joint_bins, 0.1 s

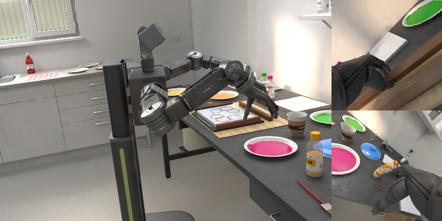R joints 141 92 -113 105 87 -81 13, 443 -470 252, 0 0 -100, 100 0 0, 81, tips 13 -10 103, 18 89 104, 3 90 105, -11 90 102, -24 88 86. L joints 103 42 -119 74 73 -49 58, 676 299 83, 1 0 -100, -97 -24 -1, 18, tips 12 -23 105, 20 -53 105, 6 -53 105, -8 -34 49, -18 -33 44. Torso joints 629. Base. Camera 118 -1589 645, 0 96 -29, 100 -3 -9

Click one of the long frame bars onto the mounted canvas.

128 128 128 128 128 128 128 255 128 128 128 128 128 128 128 128 128 128 128 128 128 128 128 132 138 127 149 118 122 141 9 128 128 128 128 128 128 128 128 128 128 127 127 128 127 128 128 128 128 128
